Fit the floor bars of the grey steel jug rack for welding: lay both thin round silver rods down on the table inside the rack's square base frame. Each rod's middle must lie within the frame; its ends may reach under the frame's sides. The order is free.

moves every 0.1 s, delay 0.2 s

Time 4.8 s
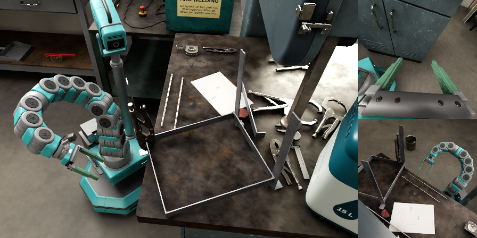C547 R424732399578562491499486401080e362689465

hold
R500498500
R500492500e500492500
R501484500e500484500
R501478499e500479500
R501474499e501476500
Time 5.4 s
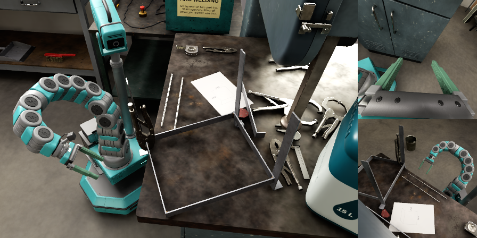C547 R424730399578562491499486401080e363688465

R500475500e501476500
R500478500e500479500
R500480500e500480500
R501481500e500481500
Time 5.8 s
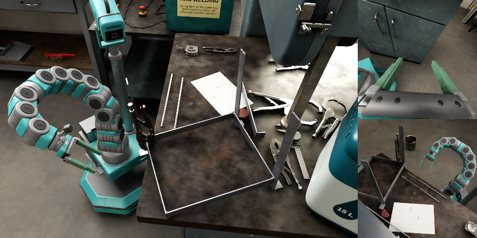C547 R424719399578562491499486401080e363678465

R501482500e500481500
R500481499e500481500
R500482499e499481500
R501487500e498484500
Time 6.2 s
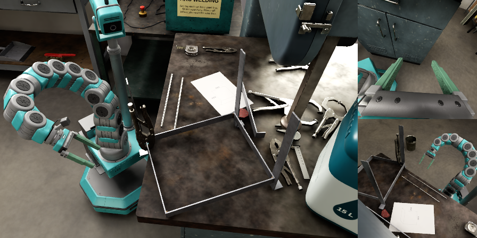C547 R425711399578562491499486401080e363669465

R501494500
hold
hold
hold
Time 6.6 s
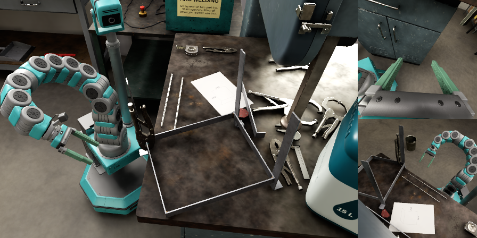C547 R424706399578562491499486401080e362663465

hold
R502499500497495502460
R504499501494490504460
R506498501491486506460
R508498501489482508500
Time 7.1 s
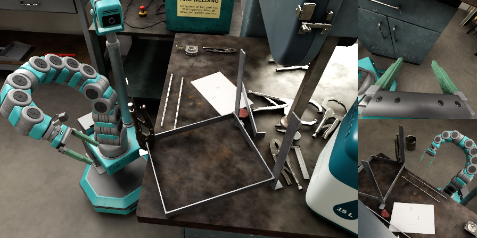C547 R425706399578562492502484401080e363663464

R510498501486478510500
R511498501484475511500
R510496502484473511460
R510496501484472511460
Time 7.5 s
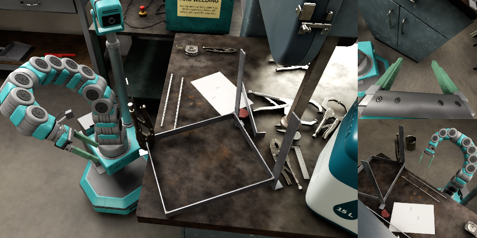C547 R428705399571571500530470409079e367658458

R511497501483472511465
R511496501483472512500
R510495501483472512500
R511495500484472511500
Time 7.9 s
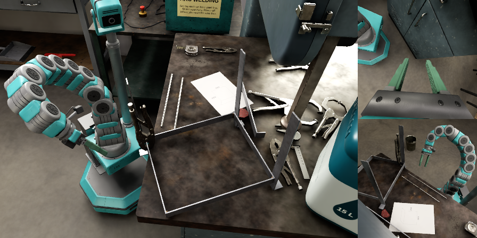C547 R432704400555583508569460440043e376652451

R510495500484472512500
R510494500484471512500
R510492500485471512500
R509491499485471512500
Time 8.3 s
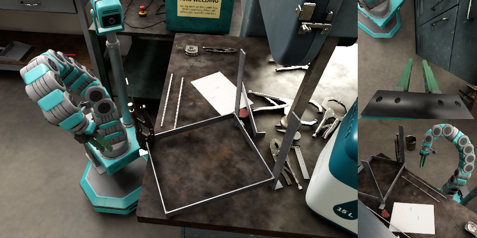C547 R436702400536593505593466484026e388645451

R510491499485471512500
R510490500486471512500
R510488500487471512500
R510486499487470513500
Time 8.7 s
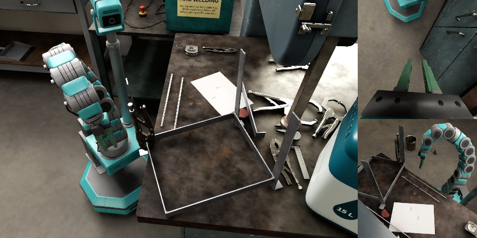C547 R441698400517598495593486533026e399640454

R510485499488470514500
R511484500488470514500
R511483500489470514500
R512482501490470514500
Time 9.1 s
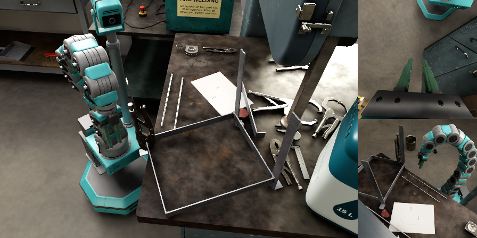C547 R445692400503598480570512571026e408637459

R513481501490471515500
R514481501491471515500
R516480501492470516500
R518480501492470516500
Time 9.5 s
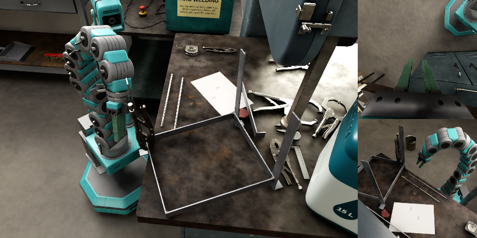C547 R451684400494593464527536589026e415635466

R520479502492470516500
R522479503492471517500
R525481503493471518500
R529482503494471519500
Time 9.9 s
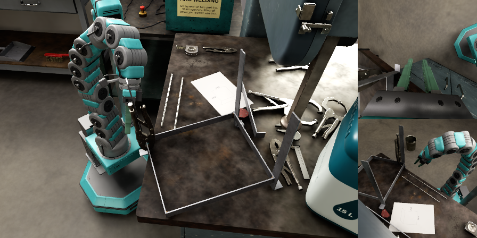C547 R459675401491586450476547585026e421635471

R532483505494472520500
R535486509494472520500
R539489515494473520500
R541492520494474520500
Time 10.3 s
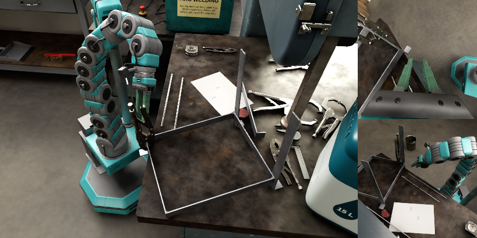C547 R472667403492578438431540560026e430635475

R539495524494477519500
R533496525494480517500
R526498524495483513500
R519499520497487510500
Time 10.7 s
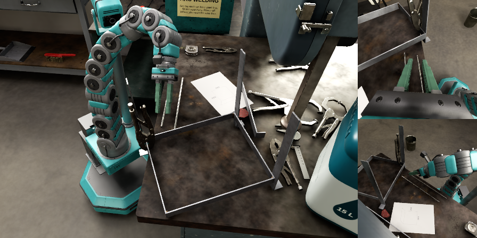C547 R489663411495570429405518525026e442636482

R512498515498491507500
R509499510498494505500
hold
hold
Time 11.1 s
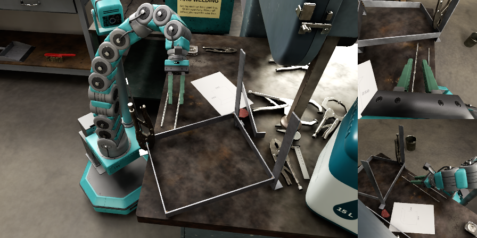C547 R499662420498565424400502505026e447638489

hold
hold
hold
R499499499
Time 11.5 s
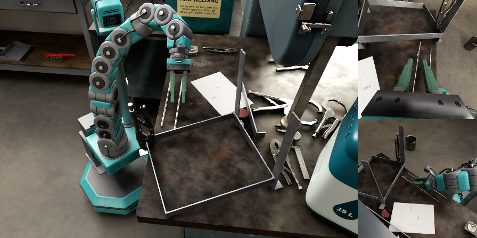C547 R500662421499565424400500502026e447639490

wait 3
R499508504502499500496
R499517508504499500500e494499497
R499518508
R500514505
R500509503
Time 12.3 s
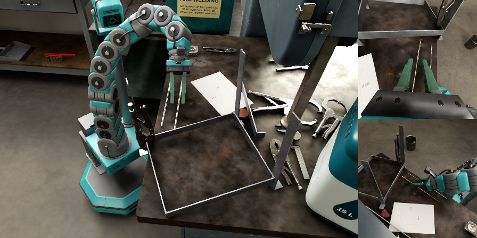C547 R500666423499567425400500501026e445639489

R500507502
R500504501e499500497
hold
hold
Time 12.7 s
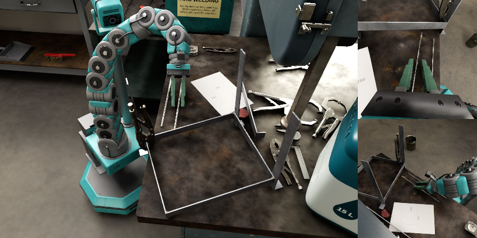C547 R500670425499567426400500501021e444639490

hold
R500503500502500500479
hold
hold
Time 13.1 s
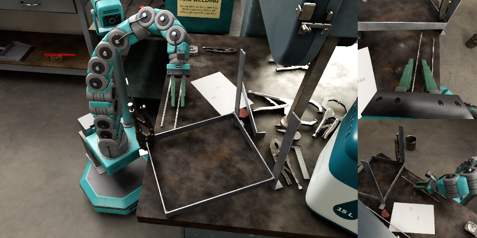C547 R500670425499566425400500501021e444639489

hold
hold
R502503500
hold
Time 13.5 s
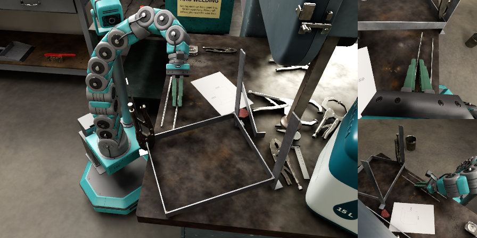C547 R499670425499567426400500502006e444639489

hold
R504501501501498500500
R511498505501495500500
R518497504501491500500
R524497499500488500500
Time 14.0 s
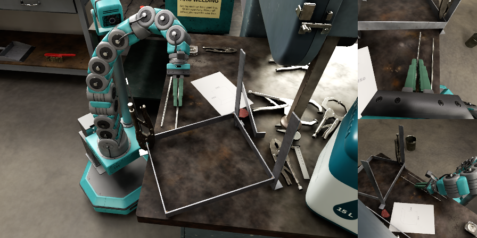C547 R500670426499567426400500501006e444639489

R529498488500486500500
R531499477500485499500
R528500468499487499500
R525499463499489499500
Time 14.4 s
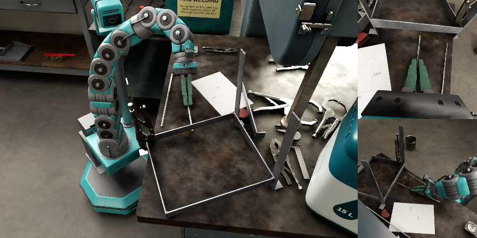C547 R511670425511568427401499485005e446639486

R521499464499492499500
R515500467499495499500
R510500474499497499500
R506499481
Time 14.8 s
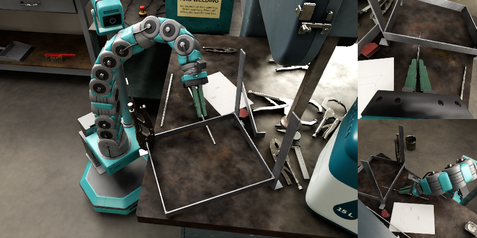C547 R522670410522568430405499469005e450639474

R502499488
R500499495
hold
hold
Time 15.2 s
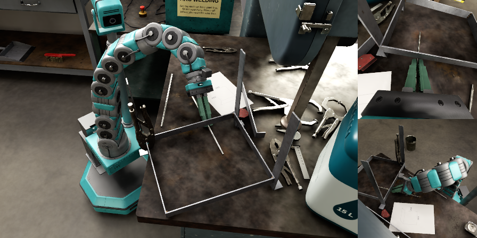C547 R526670402525567430406500467005e453640469

hold
hold
R499499501
hold
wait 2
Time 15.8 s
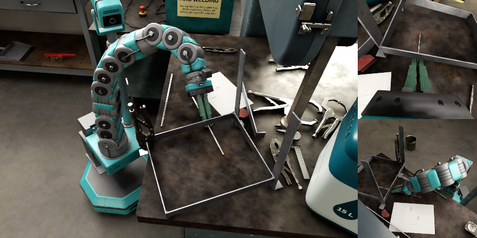C547 R526670402525567430406500467005e453640469

R498499500500500500517
hold
R499499500
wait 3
R497497504
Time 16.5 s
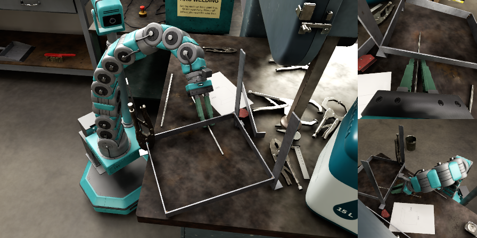C547 R526670402524567430406500467022e453640469

R494494512
R491493522
R488495530
R485497537
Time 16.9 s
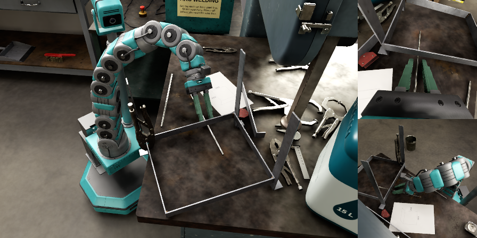C547 R524669405524567430406500467022e452639470

R483498542
R484500542501500500500
R486501537
R488502529e489499513
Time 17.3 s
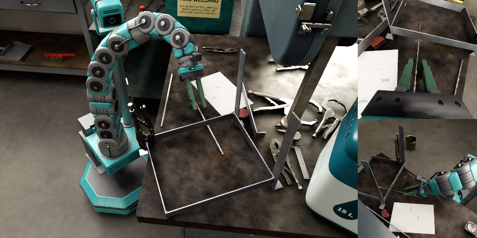C547 R518668422525566430406500467022e445638481

R491503522e492499505
R494504515e495499501
R496505510e497500500
R497505505e499500499
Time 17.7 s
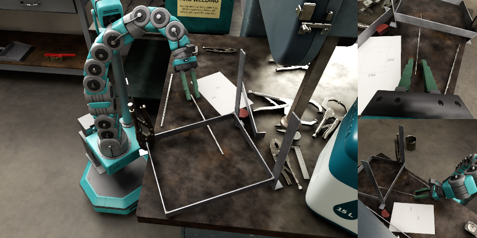C547 R514669434525567430406500467022e439638487

hold
hold
R499501499501500501478
hold
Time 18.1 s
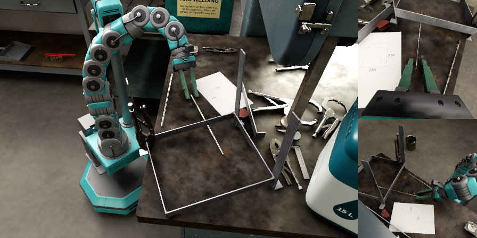C547 R513670436525567430406500467022e437638487

R499500499500500500500
hold
hold
hold
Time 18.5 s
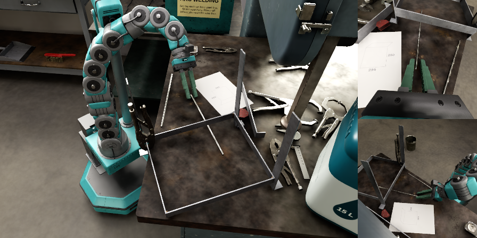C547 R513670436525567430406500467011e437638487

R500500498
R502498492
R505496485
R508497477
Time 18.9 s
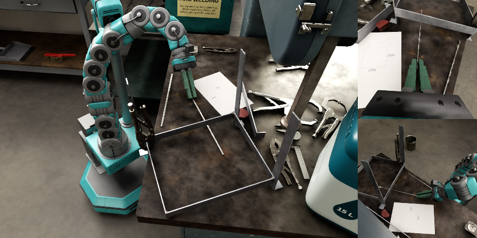C547 R514670436525567430406500467006e438638487

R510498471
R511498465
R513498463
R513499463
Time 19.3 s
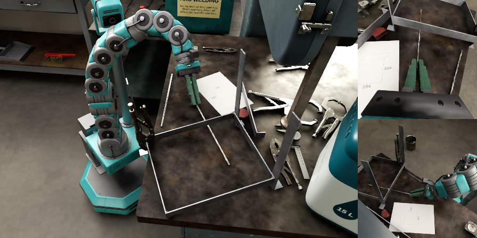C547 R517670425524568431406500467006e442638481

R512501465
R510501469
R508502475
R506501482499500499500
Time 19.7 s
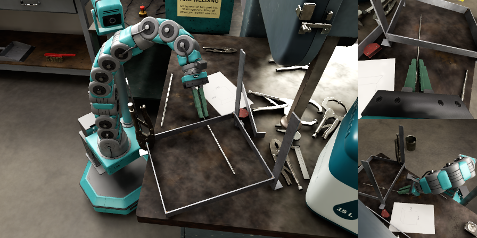C547 R523670410524568431406500467006e448639472

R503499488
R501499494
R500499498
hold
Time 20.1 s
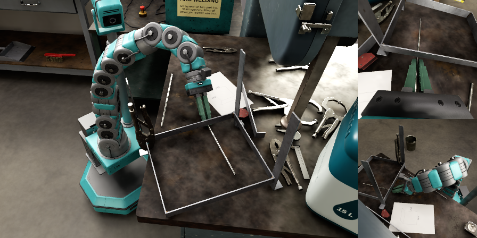C547 R525670402525567430406500467006e452640467

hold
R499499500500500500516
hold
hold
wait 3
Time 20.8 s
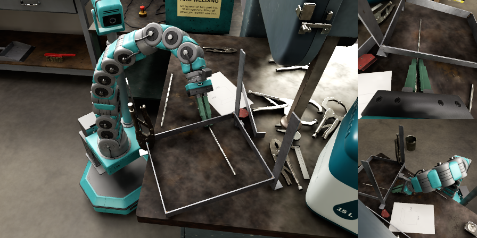C547 R526670402524567430406500467006e452640467

hold
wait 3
R498499502
R496496508
R493493516
